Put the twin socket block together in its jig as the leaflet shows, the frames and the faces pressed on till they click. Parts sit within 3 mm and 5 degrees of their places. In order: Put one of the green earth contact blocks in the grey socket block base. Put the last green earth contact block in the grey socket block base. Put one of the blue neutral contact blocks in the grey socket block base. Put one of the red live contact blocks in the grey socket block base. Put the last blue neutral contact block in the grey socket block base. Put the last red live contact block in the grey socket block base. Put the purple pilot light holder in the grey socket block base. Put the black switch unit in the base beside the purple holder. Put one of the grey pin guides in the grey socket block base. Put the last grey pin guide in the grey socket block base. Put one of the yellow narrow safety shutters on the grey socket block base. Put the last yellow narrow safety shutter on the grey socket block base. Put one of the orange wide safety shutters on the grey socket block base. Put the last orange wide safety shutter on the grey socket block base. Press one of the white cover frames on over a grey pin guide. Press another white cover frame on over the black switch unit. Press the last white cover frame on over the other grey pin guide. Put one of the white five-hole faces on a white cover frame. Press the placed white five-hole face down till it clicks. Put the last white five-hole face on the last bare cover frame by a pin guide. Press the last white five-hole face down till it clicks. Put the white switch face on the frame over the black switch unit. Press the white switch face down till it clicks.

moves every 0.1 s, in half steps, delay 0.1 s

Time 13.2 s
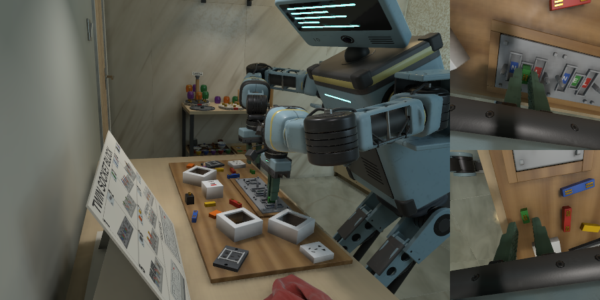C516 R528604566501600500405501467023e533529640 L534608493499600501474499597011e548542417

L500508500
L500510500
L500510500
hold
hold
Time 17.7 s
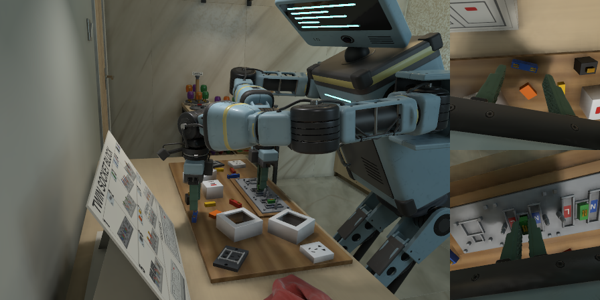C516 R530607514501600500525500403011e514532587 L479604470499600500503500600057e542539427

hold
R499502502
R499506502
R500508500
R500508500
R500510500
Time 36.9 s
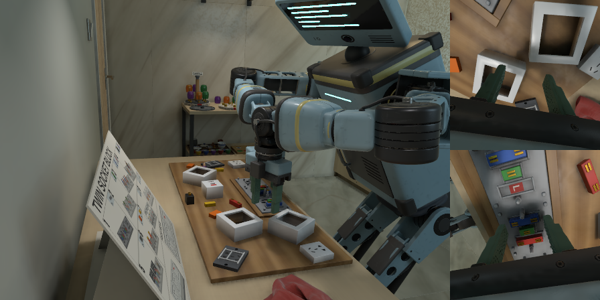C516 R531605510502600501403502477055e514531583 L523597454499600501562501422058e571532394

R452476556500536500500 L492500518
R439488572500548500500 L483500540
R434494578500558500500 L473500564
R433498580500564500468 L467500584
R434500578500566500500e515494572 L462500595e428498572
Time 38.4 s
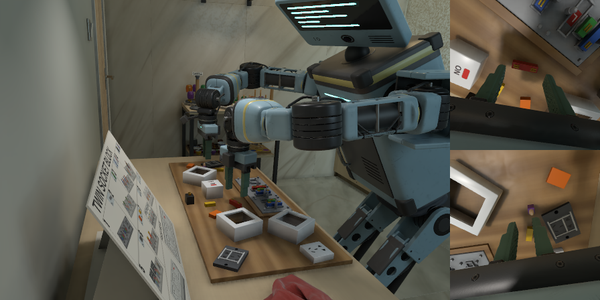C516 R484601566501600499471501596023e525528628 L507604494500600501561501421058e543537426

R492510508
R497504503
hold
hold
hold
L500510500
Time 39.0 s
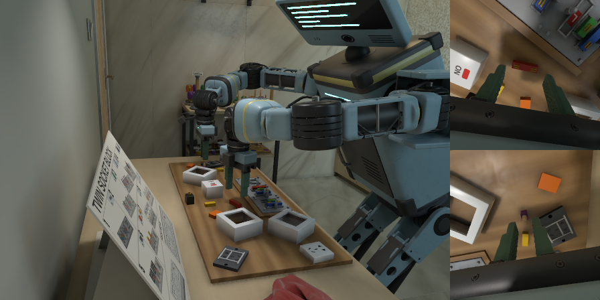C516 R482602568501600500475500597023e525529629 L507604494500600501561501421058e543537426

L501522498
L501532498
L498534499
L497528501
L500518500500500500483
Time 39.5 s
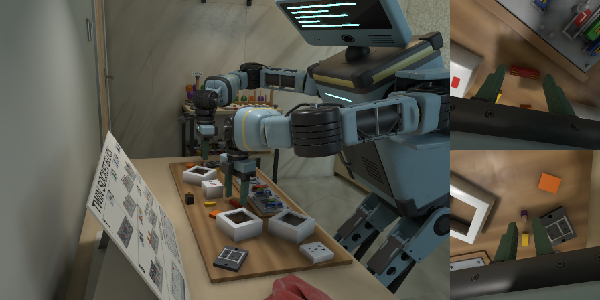C516 R482602568501600500475500597023e525528629 L507611493500600501561501421058e543541426

hold
hold
L500500500500500500493
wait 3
L500490500
L502478501500496500500
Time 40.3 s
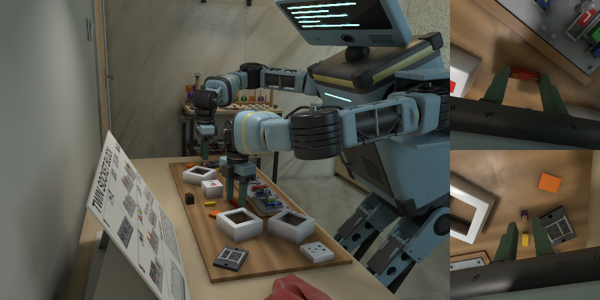C516 R482602568501600500475500597023e525528629 L507612493500600500561500421045e543542426

L506462501500478500500
L513452501500460500500e501472492
L526454505500448500500e502472490
L539464506500440500500e505480489
L547478507500436500500
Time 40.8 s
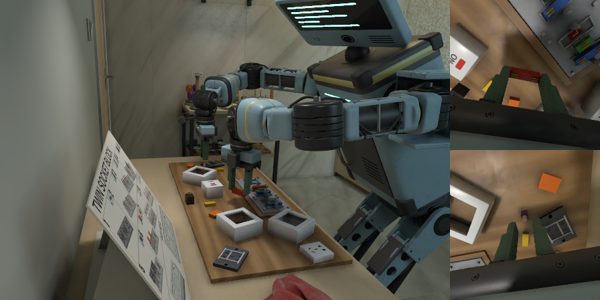C516 R482602568501600500475500597023e525529629 L510602494499600501580501440045e543537425

L551488509500436500500
L553496508501436498500
L555500508501436498500
L555508508500440500500e502502496
L551514509498448499500
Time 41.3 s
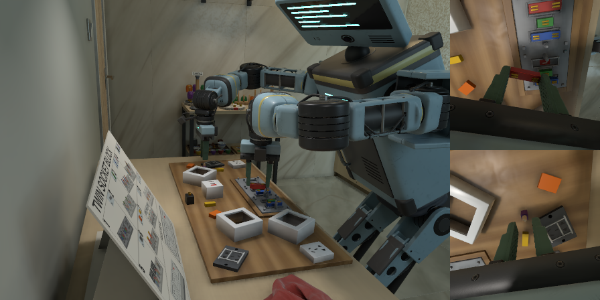C516 R482602568501600500475500597023e525529629 L525599496500600501600500497045e545536422

R500500500 L534526506501464498500
L514536502501482498500
L503532499
L500520500500498500500
hold
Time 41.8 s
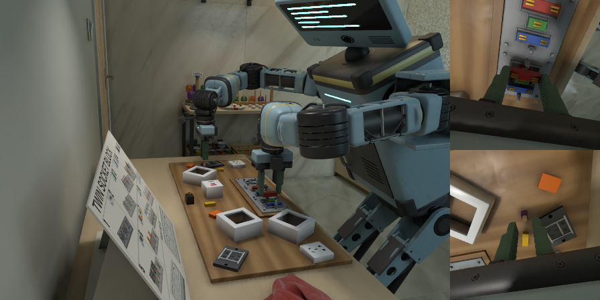C516 R482602568501600500475500597023e525529629 L532606497500600501597499525045e545540422

hold
L500500500
hold
L499502502
L499504502
L501506503
L501508503499500502500
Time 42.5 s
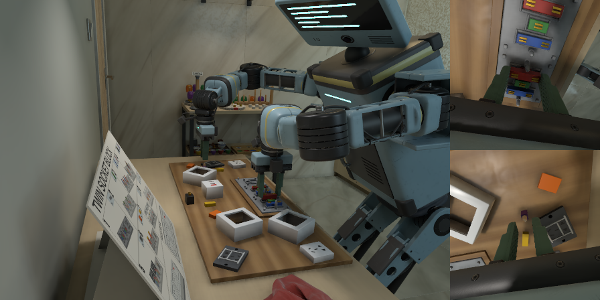C516 R482602568501600500475500597023e525529629 L532608498500600501597500526045e545541422

L500510500
L500510500
L500512500
L500512500500500500500
hold
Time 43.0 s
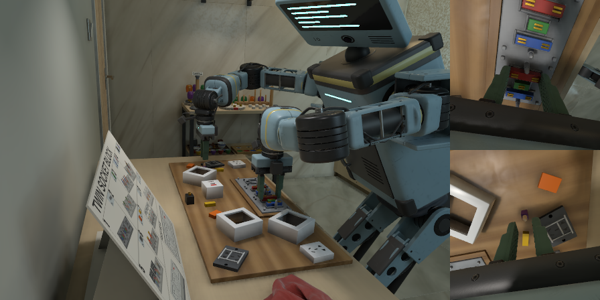C516 R482602568501600500475500597023e525529629 L532610498500600500597500526045e545542422

hold
L500500500
hold
hold
hold
L500500500500500500510
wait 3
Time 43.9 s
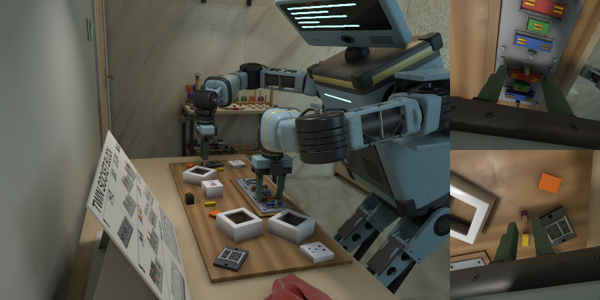C516 R482602568501600500475500597023e525529629 L532610498500600500597500526055e545543422

R500506500500502500500 L500496500
R500518500500506500500 L500484500
R500530500500508500500 L493470501500496500500
R501538498500506500500 L478460500500486500500
R503538499498504499500 L457460499500470500500
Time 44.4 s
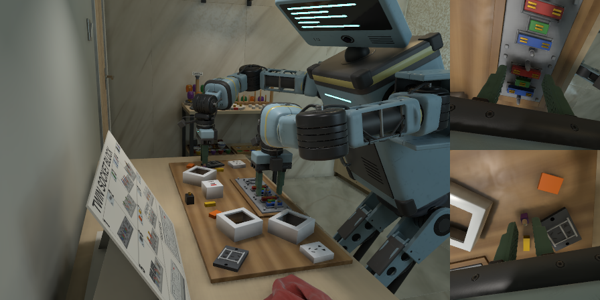C516 R482607568501600500479500598023e525531628 L531605498500600500596500528055e545541422

R500530500 L429474498500450500500
R499518502500500500485 L412486497500436500500
R500508500 L412494497500430500500e488496523
L416498499500428500482e486496527
L418498498500428500500e485498530
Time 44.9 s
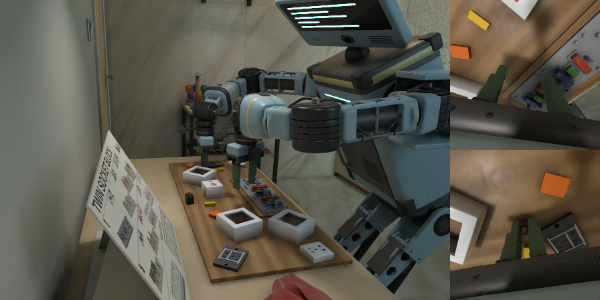C516 R482612568501600500480501598011e525534628 L511600497500600500567500574055e543538426

R500496500 L421498497499428502500e487502531
R500484500500500500496 L421498497499428502500e487502536
R503468497500500500504 L418500498501428503500e485502541
R514452487 L416500499501430503500e483502549
R531444472500498500500 L418500498499438502500e485502555
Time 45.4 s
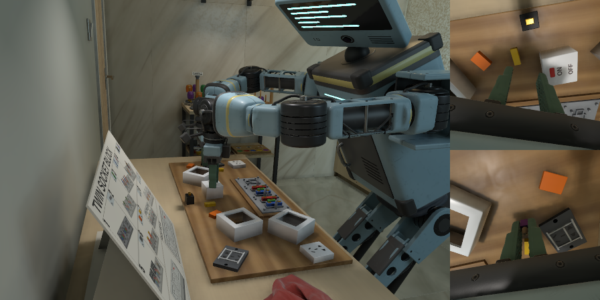C516 R483608567502600500480501598011e525532628 L488600496500600500504500600037e539538436

R553454453 L429504498499452502500e488502554
R572474439500496500500 L446510499499466502500
R578488433 L466510498499478502500
R579496432501498498500e483492464 L483508499501490503500
R577502431501496498500e479492452 L493506501
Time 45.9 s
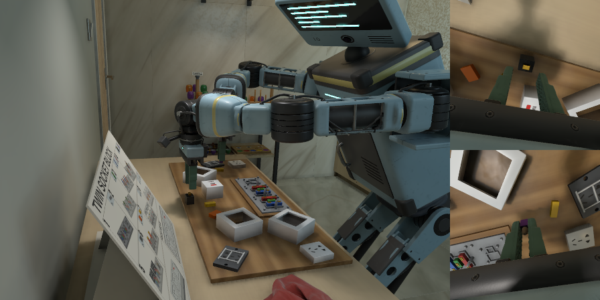C516 R500599553501600500478500597011e524527625 L473601495500600500468500595037e535539450

R577504433e480496455 L498502499500500500500
R573510436500498500500e480500450 L500500500
R563520444
R542528462498498499500
R524534480
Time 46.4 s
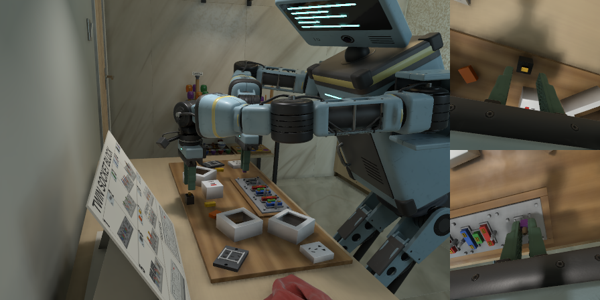C516 R519602536501600501475500597011e518526611 L473602495500600500468500595037e535540450

R509528493
R503516499
R500508500
hold
hold
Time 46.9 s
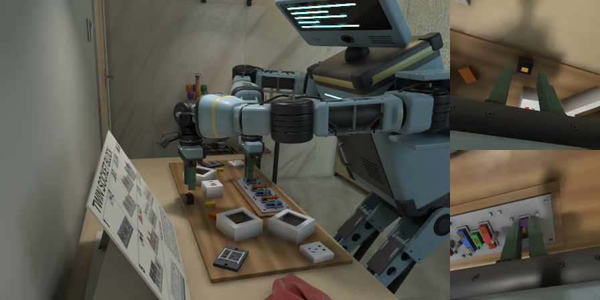C516 R521607534501600500475501597011e517530609 L473602495499600500468500595037e535540450

R500502500
R499506502502500501500
R499510502
R500510500
R500510500
R500510500
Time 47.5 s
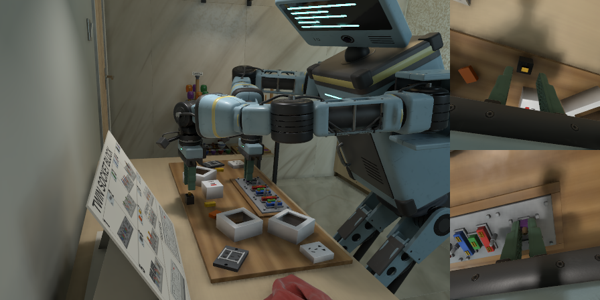C516 R521609534501600501475500597011e517531608 L473602495500600500468500595037e535540450

hold
hold
R500500500
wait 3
R500500500500500500510
hold
hold
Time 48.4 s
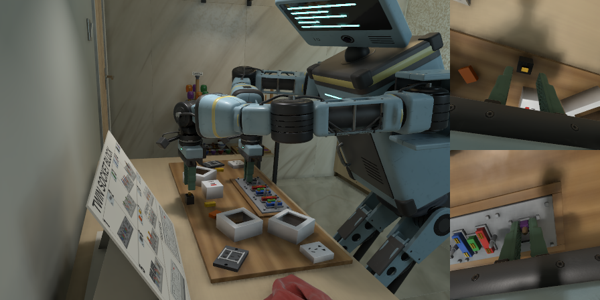C516 R521610534501600501475500597020e517532608 L473602495500600500468500595037e535540450

hold
R500496500 L500504500
R500488500 L500516500500498500500
R497474501 L500530500
R495460507500498500500 L500540500
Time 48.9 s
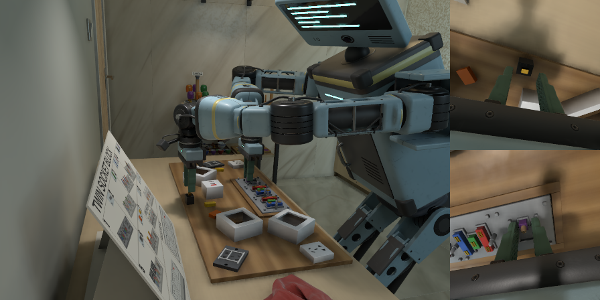C516 R521608535501600501475500597021e517531608 L473604495500600500467500594037e535541450

R487456521500496500500 L500538500
R471468547500492500500 L500528500
R458484569500488500500 L500516500500500500484
R450494581500486500500
R447498584500484500540e533494566
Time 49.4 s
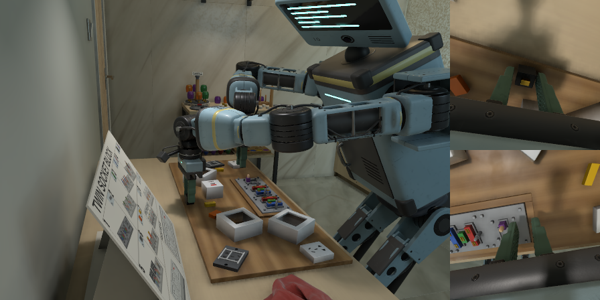C516 R514600546501600500468500595021e521527619 L473612495500600500467500594027e536545452

R447500584500484500540 L500500500500500500493
R449500585500482500540 L499496502
R449502585500482500529 L501484503
R448500582500484500500 L507464505
R451504579500484500500 L520444515
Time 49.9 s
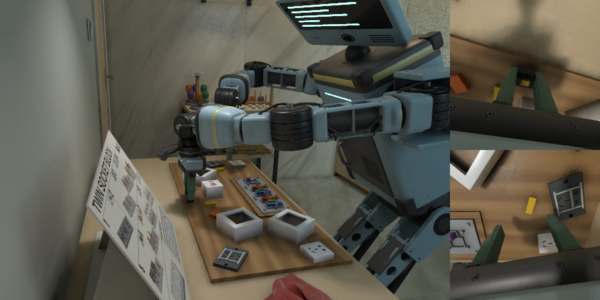C516 R499600569501600499453501588067e530527636 L473609496500600500467500594025e536544452

R458508569502488501500 L538440529500502500500
R469514552502492501500 L560452547500504500500e500472478
R479516534500494500500e507502509 L579474560500504500500e499482487
R488516519500496500500 L585488565501504498500e500494496
R493510506 L587496567501504498500e499500508
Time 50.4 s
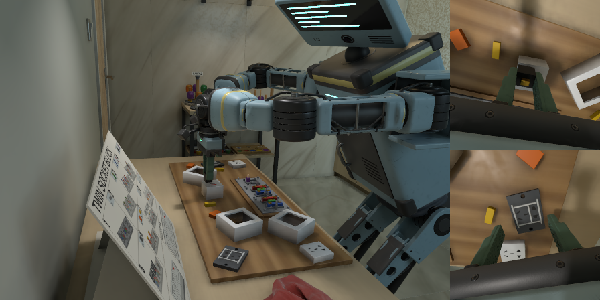C516 R490603584501600500445501584067e536529643 L488597508499600500469499595025e536538447

R499508502 L588502568501504498500e497504516
L588500568500504500500e495504526
R500500500 L587500567498504499500e496502531
L585502567e495502537
L578508562501502498500e496506540
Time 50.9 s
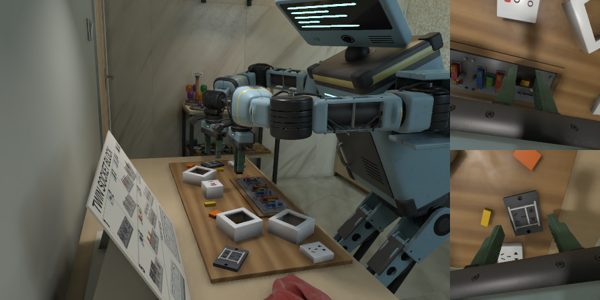C516 R490604584501600500445501583067e535529643 L512597527499600500473500596025e535538452

L564518549
L538534529500502500500
L515542511
L504534502
L499520502
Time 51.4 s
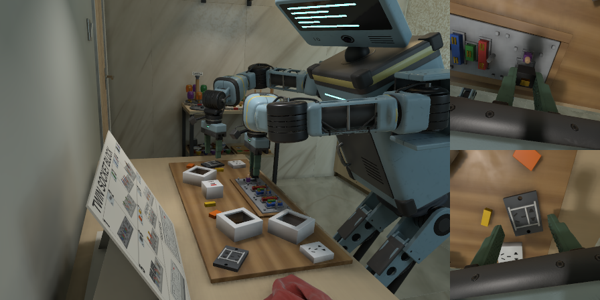C516 R490604584501600500445501583067e535529643 L524605536500600500474500597025e535542460

hold
L500502500
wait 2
L501502498
L502506496502500501500
L501508498
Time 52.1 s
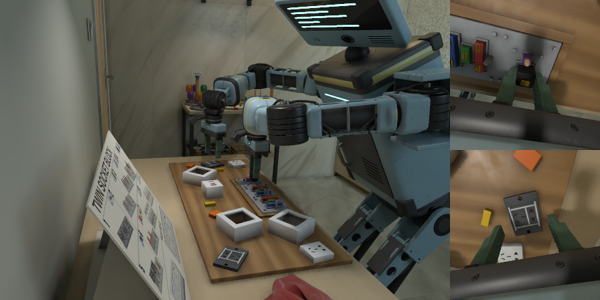C516 R490604584501600500445501583067e535529643 L524607536500600500474500597025e535544460

L500510500
L502510501
L502508501
L500504500
hold
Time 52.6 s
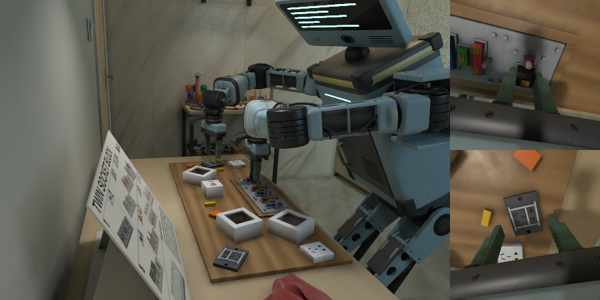C516 R490604584501600500445501583067e535529643 L525609536499600501474499597025e535546459

hold
L500502500500500500510
hold
hold
hold
R500508500 L500494500
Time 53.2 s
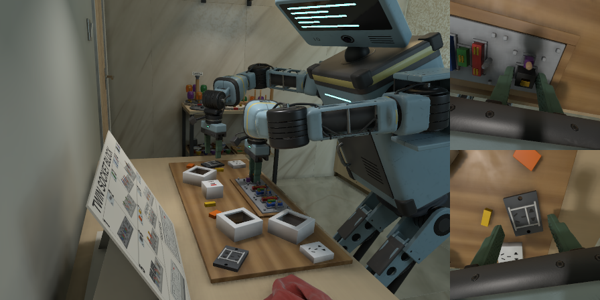C516 R490604584501600500445501583067e535530643 L525609536500600501474499597035e535546459

R500520500 L500480500
R500532500 L498466495500504500500
R501540498 L496456483500508500500
R501536498 L492460457500518500500e500470459
R502526501 L486476426500532500500e506474431
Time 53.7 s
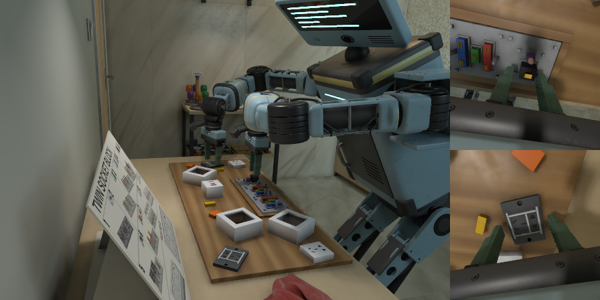C516 R490612584501600500445501583067e535532642 L524601533499600501479499598035e535542457

R500514500500500500483 L481490407500542500500
L480496398498550499500
L479498396498556499532
L479500396498560499500
R500492500 L479502396500564500500e538490416
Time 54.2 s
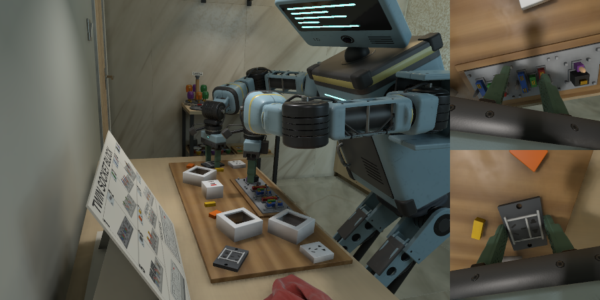C516 R490614584501600500445501583055e534534642 L519599506499600501524499597052e539538434

R500480500500500500493 L479500396500566500500e541484420
R505460493500494500504 L479500396498568499500
R513442479500484500500e499472497 L479500396498570499500
R523436456500474500500 L479498396500570500500
R540456428500464500500 L479502396500570500500
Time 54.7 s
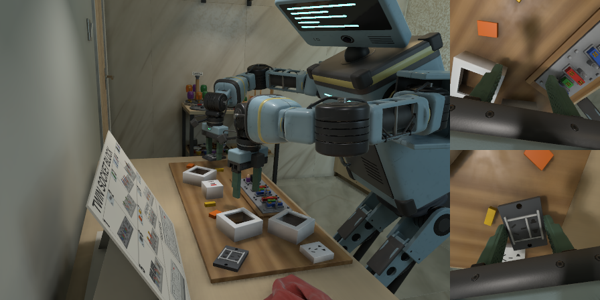C516 R491604581501600500438501578055e535530642 L513599477499600501578500563067e551536412

R551476411500456500500 L479504396498568499500
R553488405500452500500 L479500396498566499500
R555496406501452498500e462492442 L479498396500564500500
R556498404501450498500e461490433 L479500396500562500500e541492465
R554496404498448499500e463494428 L479500397499558502500e536492472
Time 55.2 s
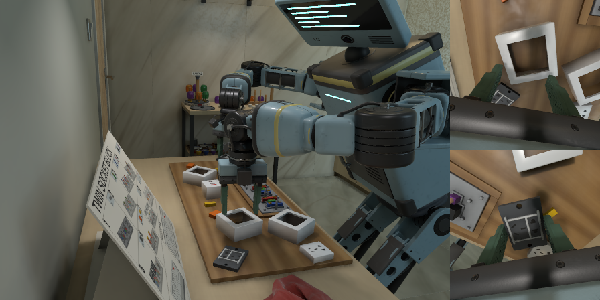C516 R506599557501600501411501545055e527527631 L507599448500600501600500505067e564536398

R554496404498448499500e466496422 L479504402499550502500e532498477
R555500406500450500500e467498414 L484510415500540500500e528502481
R554498404500452500500e471500409 L489514434500530500500
R553498405498454499500e478502410 L492516457499520502500
R552502409498460499500e484502406 L494518478497512501500
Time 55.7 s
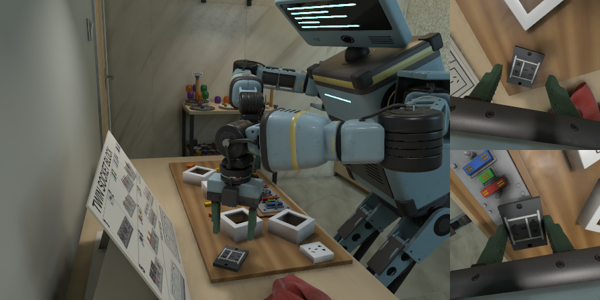C516 R521598530501600501400501498055e517525608 L503602425500600501594501467067e572535393

R545508421500468500500 L497514492498506499500
R534516441500476500500 L500506500
R519520465498486499500
R507522488
R501516498
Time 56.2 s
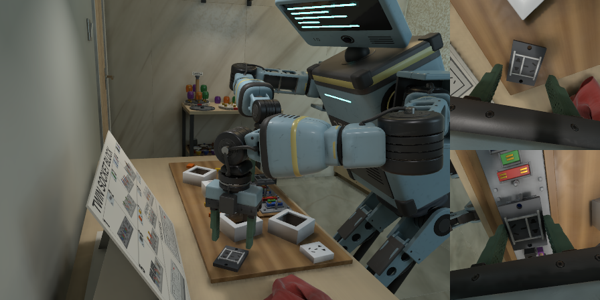C516 R530602514501600500403501474055e514528588 L503604423500600500593500463067e572536393

hold
hold
hold
R500504500
R499508497502500501500
R499510497
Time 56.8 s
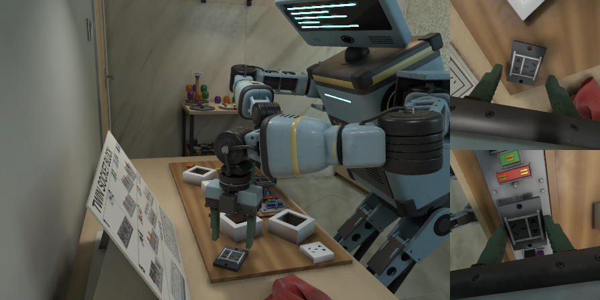C516 R530604514501600500403501475055e514529587 L503604423500600500593500463067e572536393

R500510500
R500510500
R500510500
R500510500
R500510500
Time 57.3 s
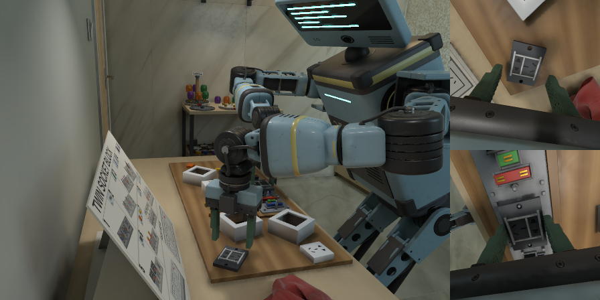C516 R530606514501600501403501475055e514531586 L503604423500600500593500463067e572536393

hold
hold
R500502500500500500510
hold
hold
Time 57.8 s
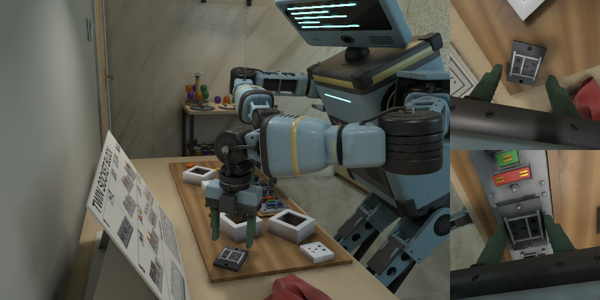C516 R530608514501600501403501475063e514532586 L503604423500600500593500463067e572536393

hold
R500498500 L500502500
R500490500 L500514500
R498478504 L500526500
R490468518500502500500 L501536498502502501500
R478466536500504500500 L501540498
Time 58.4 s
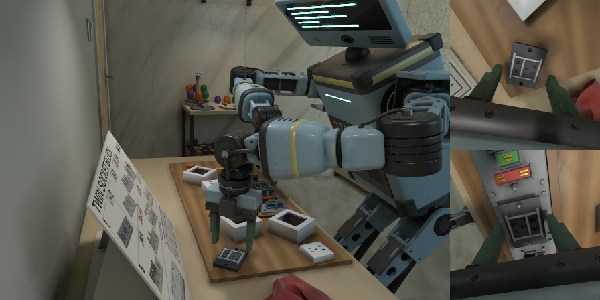C516 R530605514501600501403501475065e514531587 L503607423500600500593500463067e572537393

R464476559500508500500 L498532499
R453488575500510500500 L499520502499500502484
R449496585500512500500e515488591 L499508502
R450500587500512500478
R450500587500512500500 L500502500500500500493
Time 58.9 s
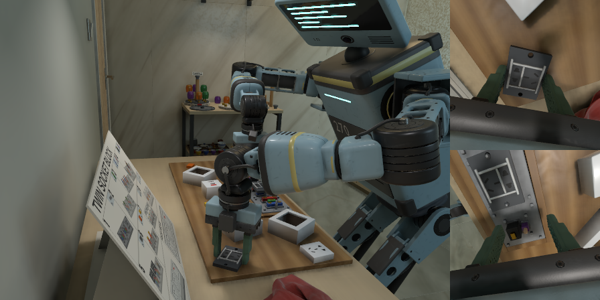C516 R520600531501600500402501482065e516527605 L502614423499600500593501462055e572540393

R449500585500514500500 L500500500
R447500584500514500500 L500490500
R449500585500512500500 L501476503500498500500
R452504582502512501500e530498556 L507454514500492500500
R455506574502510501500e527496544 L514440532500488500500
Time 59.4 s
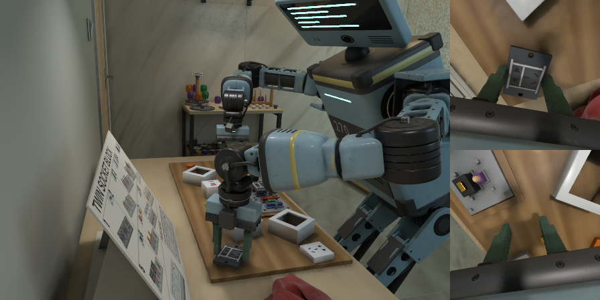C516 R506600554501600499400501495043e525528627 L503612423499600500593501463055e572540393

R464510559500508500500 L528448557499484497500
R474514541 L536464578499480497500
R485516524500502500500 L540482591501476498500
R493512510502502501500 L542490594502474501500
R497508503 L545496593500474500500e473496517
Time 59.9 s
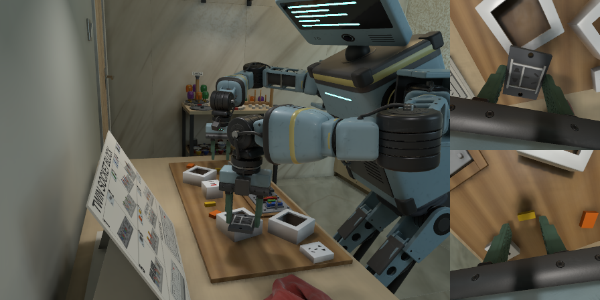C516 R497603568501600499400501501043e530528635 L510600440499600500598501480055e571535394

L543496592501472498500e466492523
L542496594501472498500
R500498500 L542494594500474500500
L542498594500474500500
L541496593503476499500
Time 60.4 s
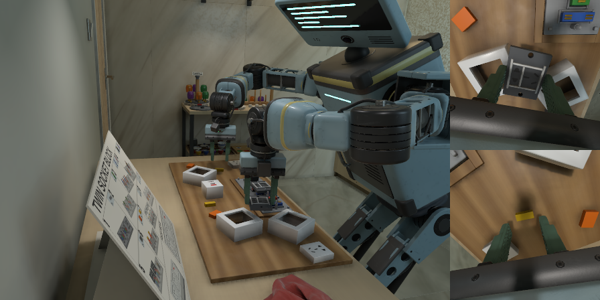C516 R497604568501600500400501501043e529529635 L522599467499600500600501505055e562535401

L540500589503478499500
L539504582500482500500e455504555
L529512565500486500500e464508550
L519520543500490500500e476514535
L509524519e489514515
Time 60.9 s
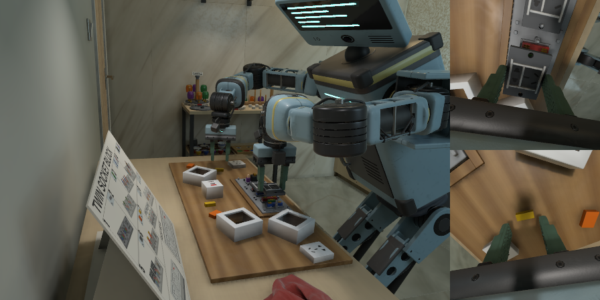C516 R497604569501600500400501501043e529529635 L533599490499600501597500524055e549537415

L502518505
L500510500
hold
hold
hold
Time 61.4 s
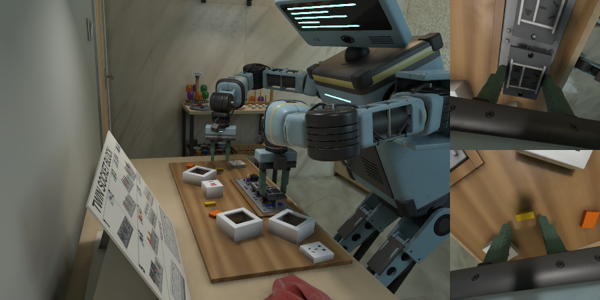C516 R497604568501600500400501501043e529529635 L534603492500600501597500526055e548539417

L499502497
L499504497
L500508500
L500510500
L500510500
L500510500
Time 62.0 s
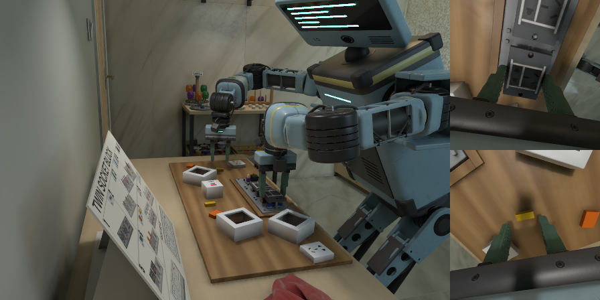C516 R497604569501600500400501501043e529529635 L534605492500600501597500526055e548540417

L500510500
L500510500
hold
hold
L500502500500500500510
hold
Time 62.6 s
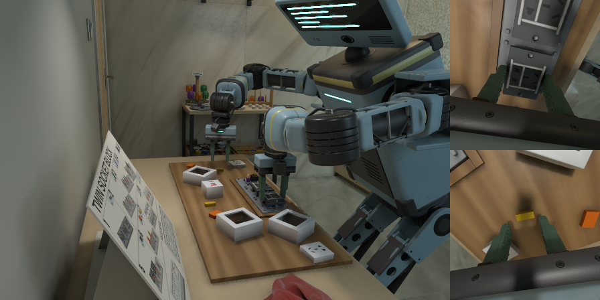C516 R497604569501600500400501501043e529529635 L534607492499600501597500526055e548541417

hold
hold
L500498500
L500488500
L496476498
L477470499
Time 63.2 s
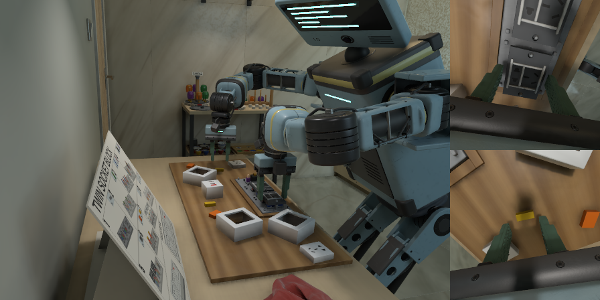C516 R497604568501600500400501501043e529529635 L534606492500600501597500526065e548541417

L452470499501498498500
L426480501501496498500
L404490500500494500500e483486525
L398496500500494500500
L398498500499494502478
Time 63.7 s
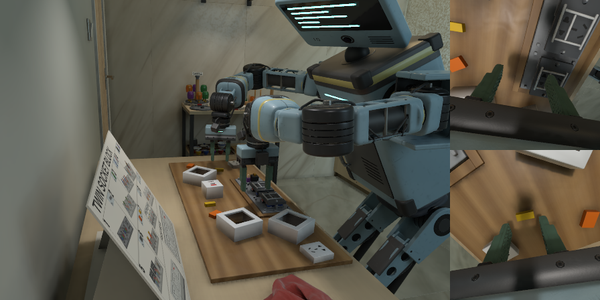C516 R497604568501600500400501501043e529530635 L518600492500600501596499528065e546537420

L400502499499494502500
L407504499
L426510501500496500500
L446514499e489504530
L470516498501498503500e492502518
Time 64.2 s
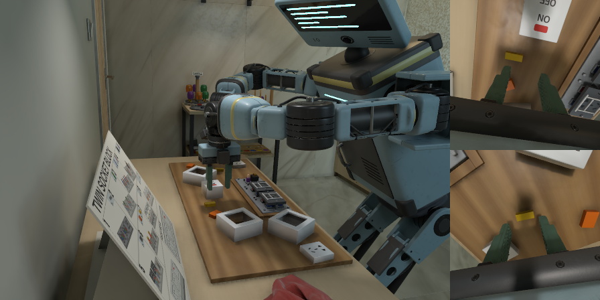C516 R497604568501600500400501501043e529530635 L492601492501600501594499533043e540538431

L487514501
L496510500
hold
hold
hold
L500512500
